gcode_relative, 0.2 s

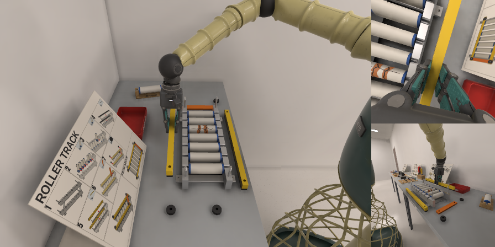R 749 -44 95, -8 20 -98, 93 36 0, 20. Base. Camera 466 579 665, 26 -73 -63, -93 -36 2

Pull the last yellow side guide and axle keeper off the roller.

G91 G1 X2.9 Y2.1 Z-38.1 A0.0 B0.0 C0.0 S0.0
